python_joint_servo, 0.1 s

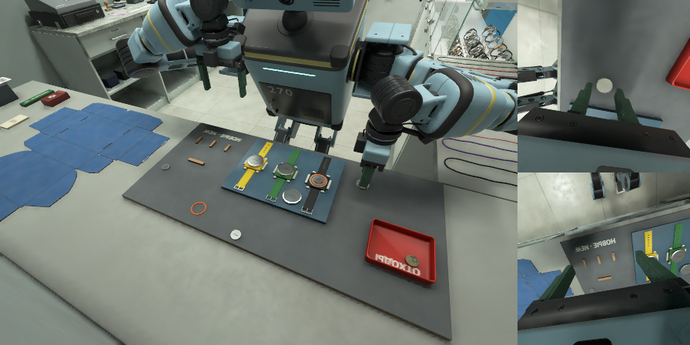R joints 129 31 -57 125 -63 115 -78, 341 -130 180, 0 0 -100, 0 100 0, 110. L joints 121 69 -76 131 -82 100 154, 391 296 46, 0 0 -100, 100 2 0, 41. Torso joints 323. Base. Camera 869 262 493, -61 -35 -71, -45 89 -5
right.servo_j([2.247, 0.537, -0.993, 2.186, -1.095, 2.013, -1.356])
right.gripper.move(0.110)
left.servo_j([2.106, 1.198, -1.323, 2.283, -1.438, 1.743, 2.686])
left.gripper.move(0.041)
torso.move(0.323)
base.move(0.000, 0.000, 0.000)

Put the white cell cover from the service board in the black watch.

left.servo_j([2.076, 1.204, -1.336, 2.286, -1.471, 1.718, 2.677])
